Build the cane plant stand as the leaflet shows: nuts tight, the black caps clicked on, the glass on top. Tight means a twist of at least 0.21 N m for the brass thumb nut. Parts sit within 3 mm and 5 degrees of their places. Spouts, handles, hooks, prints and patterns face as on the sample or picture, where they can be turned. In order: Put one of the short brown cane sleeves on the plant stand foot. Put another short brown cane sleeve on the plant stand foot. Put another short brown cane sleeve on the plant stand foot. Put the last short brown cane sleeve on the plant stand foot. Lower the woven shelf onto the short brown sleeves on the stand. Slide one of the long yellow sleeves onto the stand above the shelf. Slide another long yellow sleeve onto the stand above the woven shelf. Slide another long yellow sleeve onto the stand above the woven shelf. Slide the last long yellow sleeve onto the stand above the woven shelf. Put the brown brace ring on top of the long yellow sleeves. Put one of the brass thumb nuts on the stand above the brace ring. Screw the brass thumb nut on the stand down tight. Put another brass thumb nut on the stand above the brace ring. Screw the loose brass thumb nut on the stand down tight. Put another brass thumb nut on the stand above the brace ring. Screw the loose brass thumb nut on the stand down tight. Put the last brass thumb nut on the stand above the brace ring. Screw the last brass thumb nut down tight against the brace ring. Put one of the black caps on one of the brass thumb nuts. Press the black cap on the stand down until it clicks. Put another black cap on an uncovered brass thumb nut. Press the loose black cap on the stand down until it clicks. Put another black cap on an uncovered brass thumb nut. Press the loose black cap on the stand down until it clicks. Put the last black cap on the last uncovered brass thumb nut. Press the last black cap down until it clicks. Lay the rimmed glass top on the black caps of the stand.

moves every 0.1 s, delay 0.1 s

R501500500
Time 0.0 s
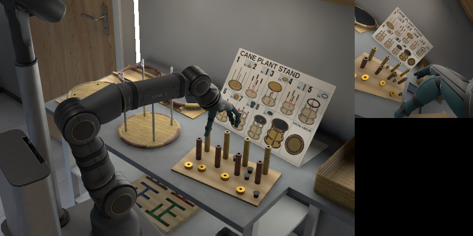C532 R533682533500600500583500556081t513490603i518589604m503590605e444641479

R501498500
R501492500e500492500
R501484500e500484500
R501474500e500476500
R501467500e500472500
R501466500e500470500
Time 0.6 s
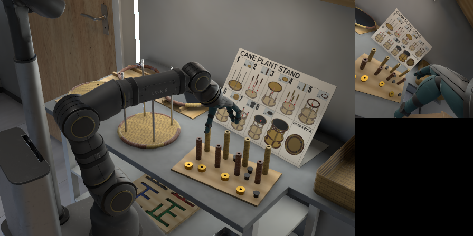C532 R533678533500600500583500556081t513490603i518589604m503590605e444638479

R501466500e500469500
R501467500e500469500
R501469500e500469500
R501470500e500469500
R501470500e500469500
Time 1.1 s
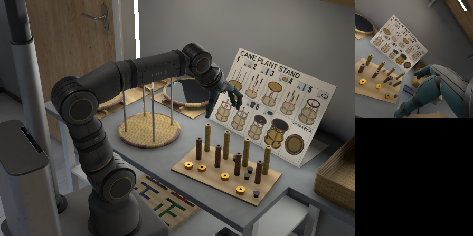C532 R533664533500600500583500556081t513490603i518589604m503590605e444624479

R501470500e500469500
R501473500e500469500
R501479500e500473500
hold
hold
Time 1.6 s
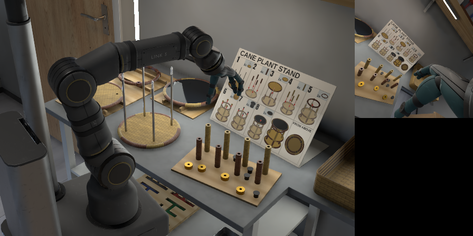C532 R533654533500600500583500556081t513490603i518589604m503590605e444613479

hold
hold
R499508507502499501500t500501500i500499500m500499500
R498520516504498503500t500506501i500494501m500493500
R496536530508496506500t500511501i500489501m500488500
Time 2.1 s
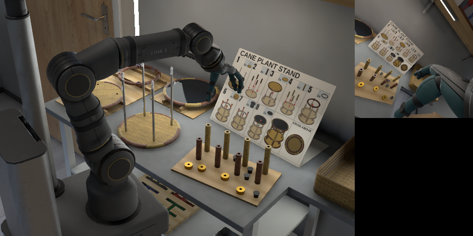C532 R532654534500600501583500556081t513491604i518588605m503589605e444612479

R494550540510494508500t500515501i500486501m500488500
R492561548512493510500t500513500i500488500m500488500
R491567552514493510500t500511500i500489500m500488500
R490571554514493511500t500512500i500490500m500488500
R491573554514493512500t500506500i500495500m500490500
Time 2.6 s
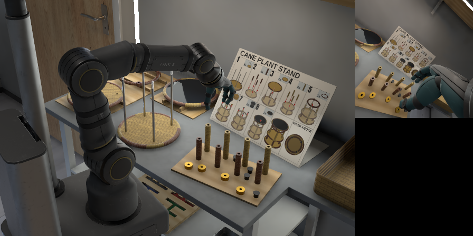C532 R529674550488598514578500563048t513509605i518569606m503570605e455610483

R491575553514493512500t500504500i500495500m500495500
R492575551513493512500t500503500i500496500m500497500
R494574546513494511500t500504499i500496499
R495570540512494510500t501515497i500489498m500494499
R497558530510495508500t500502500i500498500m500499500
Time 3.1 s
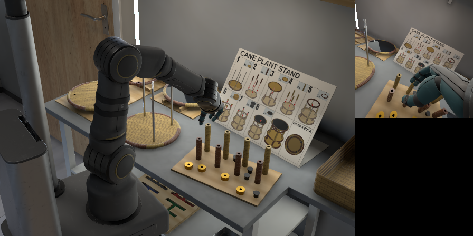C532 R525699569472592527572502570033t513516604i518562605m503562605e469611498

R499544521508497506500t500498501i500502501m500501500
R500526512i500505501
R500513506503499502500
hold
Rt500499500
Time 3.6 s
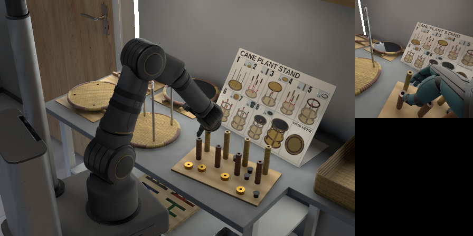C532 R524715577464587534569500573031t513518605i518561606m503562605e481618511

hold
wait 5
R497506503
R494513505
R492518507
R493520506501500500500
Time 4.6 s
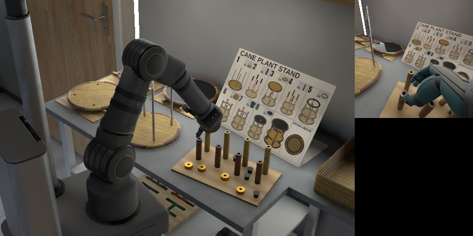C532 R523717578463587534568500573032t513517605i518561606m503562605e482619513

R496520503
R498520501
R500519500
R500517500
R501512500
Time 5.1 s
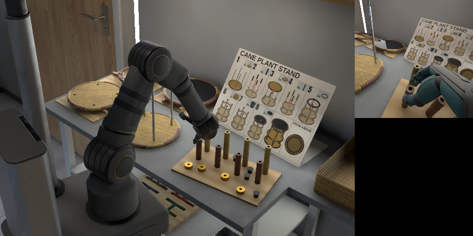C532 R521724580463586535568500573032t513517605i518561606m503562605e485622516

hold
hold
hold
hold
Rt500503500i500496500m500497500
Rt500506500i500494500m500495500
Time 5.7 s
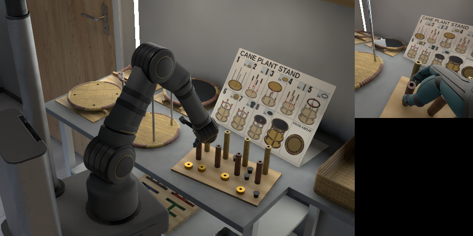C532 R521727580463586535568500573031t513517605i518561606m503562605e486623518

Ri500494500m500495500
Rt500505500i500494500m500495500
Rt500505500i500494500m500495500
Ri500494500m500495500
Rt500501500m500495500
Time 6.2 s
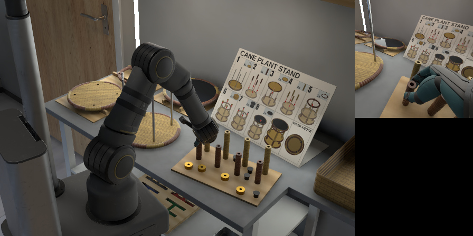C532 R521727580463586535568500573016t513524605i518553606m503554605e486623518

Rt500500499i500499499m500495500
Rt500503499i500497499m500499500
Rt500506499i500496499
R500498499
R500489499m500500499
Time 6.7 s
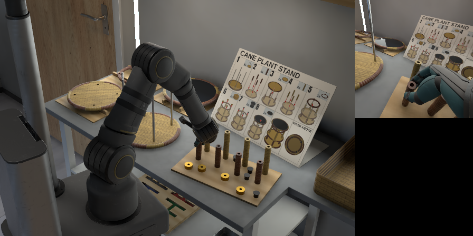C532 R521727580463586535568500573014t513524605i518551606m503552606e486623518

R500479500m500499499
R499469501
R497462505
R489455515500501500500
R480448527500503500500
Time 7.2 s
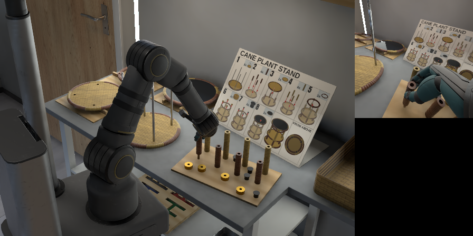C532 R521718580463586535568500573014t512524605i518551606m503552605e481618513

R470443540500504500500
R462439550500504500500
R458438555500504500500
R456438559500505500500
R455439560501505500500
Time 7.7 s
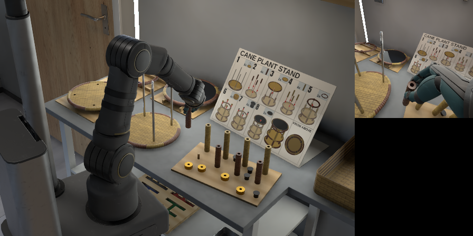C532 R509697596465587535571500570014t512524605i518551606m503552605e469613507

R455440561501505500500
R454441562501506500500
R453443562501506500500
R452445563501506500500
R452447564501506500500t502505499
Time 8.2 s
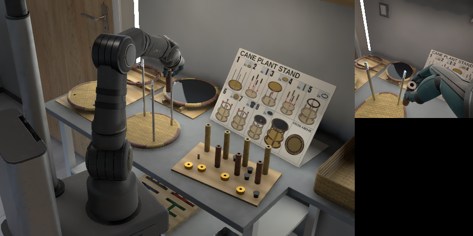C532 R493678617466587537575500566014t512524605i518551606m503552605e463614512

R453454563501505500500
R454463560501505500500e476530548
R461475550501504500500e480530543
R469484538
R480491523
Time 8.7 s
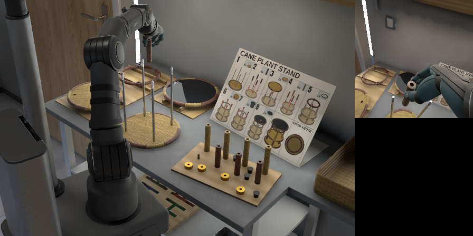C532 R475661642469587539579500561014t513524605i518551606m503552605e453625530

hold
R497498504
hold
hold
hold
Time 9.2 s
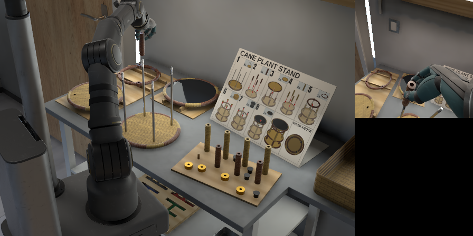C532 R471659647470586540580500560014t513524605i518551606m503552605e452627533

hold
hold
R502499499
R503499499500501500500
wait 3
Rt500505499
hold
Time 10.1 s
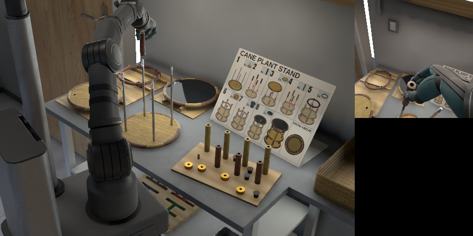C532 R471659647470586541580500560014t513524605i518551606m503552605e452627533

R501500499
R500505499
R499510499499500500500
R499514499
R500515499
